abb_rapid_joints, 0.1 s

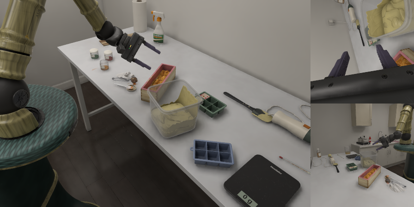R joints -76 36 -11 117 -90 48 37, 417 395 260, 86 -2 -50, -48 -35 -81, 65. Torso joints 779. Camera 521 -448 709, -9 77 -63, 99 11 0
MoveAbsJ [-76.3,36.3,-11.2,117.1,-90.4,47.9,37.4], vmax, fine, tool0;
g_MoveTo 65.0;
Set_torso [779.4];

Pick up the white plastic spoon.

MoveAbsJ [-78.6,37.2,-10.2,115.7,-85.0,47.3,51.0], vmax, fine, tool0;
g_MoveTo 59.0;
Set_torso [780.7];
